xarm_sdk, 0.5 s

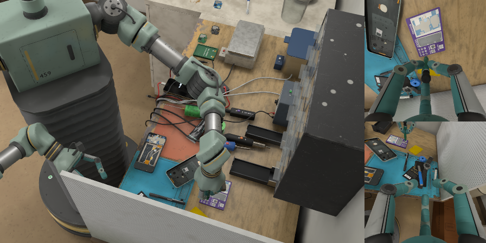R 411 -30 141, 71 50 -50, 49 -86 -15, 36, tips 0 -26 146, 23 13 147, -22 12 146. L 584 273 89, 0 0 -100, 56 83 0, 6, tips 0 14 146, 10 -5 147, -8 -3 146. Base. Camera 1015 -79 1259, -50 29 -82, 48 87 1
right.set_servo_cartesian([411.0, -29.9, 141.2, -163.5, -58.4, 15.8])
right.set_gripper_position(212)
right.move_thumb(0.0, -25.9, 146.5)
right.move_index(22.8, 13.1, 146.8)
right.move_middle(-21.7, 12.5, 146.2)
left.set_servo_cartesian([584.4, 273.0, 88.6, 179.9, 0.0, 145.9])
left.set_gripper_position(36)
left.move_thumb(0.0, 13.9, 146.1)
left.move_index(9.6, -4.6, 146.7)
left.move_middle(-7.8, -3.4, 145.7)
base.move(0.0, 0.0, 0.0)

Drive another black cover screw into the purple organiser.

right.set_servo_cartesian([411.0, -29.8, 141.3, -163.5, -58.4, 15.8])
right.set_gripper_position(214)
right.move_thumb(0.0, -25.4, 146.1)
right.move_index(22.3, 13.2, 146.2)
right.move_middle(-21.9, 12.5, 146.2)
left.set_servo_cartesian([586.6, 275.7, 89.2, 179.9, -0.1, 145.9])
left.set_gripper_position(139)
left.move_thumb(-1.0, -12.1, 130.1)
left.move_index(-11.4, 14.4, 128.7)
left.move_middle(13.2, 14.5, 127.7)
base.move(-0.1, 0.1, 0.0)
